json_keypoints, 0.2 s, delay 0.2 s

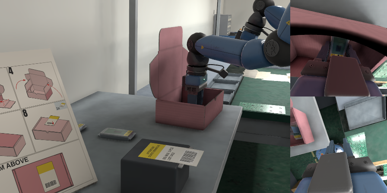R 415 -282 152, 34 0 -94, 0 -100 0, 29. L 500 -36 15, 0 0 -100, 0 -100 0, 57. Base. Camera 158 1086 358, 41 -87 -25, -90 -43 2
{"right": {"points": [374.4, -281.2, 265.0, 415.2, -257.0, 152.0, 415.0, -306.3, 152.1]}, "left": {"points": [499.9, -36.2, 135.5, 499.8, -74.4, 15.4, 500.0, 2.3, 15.5]}, "base": [0.0, 0.0, 0.000]}

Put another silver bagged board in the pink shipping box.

{"right": {"points": [374.3, -281.0, 265.2, 415.0, -256.8, 152.3, 414.9, -306.1, 152.4]}, "left": {"points": [501.0, -32.4, 195.0, 501.0, -72.1, 74.9, 501.2, 7.7, 75.1]}}
